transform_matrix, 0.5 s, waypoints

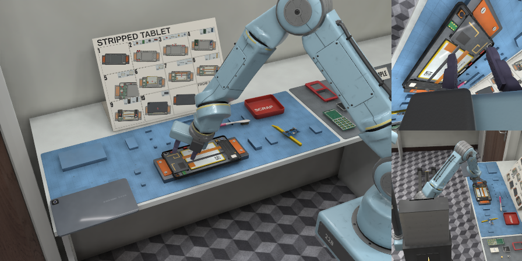R 387 -417 68, 22 -26 -94, 79 -52 32, 42. Base. Camera 740 480 877, -30 -74 -60, -92 39 -2
matrix: 0.571 0.792 0.216 0.387 0.816 -0.519 -0.256 -0.417 -0.090 0.323 -0.942 0.068; gripper: 0.042
base: 0.000 0.000 0.000

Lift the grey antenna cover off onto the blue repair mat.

matrix: 0.155 0.981 0.113 0.394 0.985 -0.144 -0.096 -0.444 -0.078 0.126 -0.989 0.065
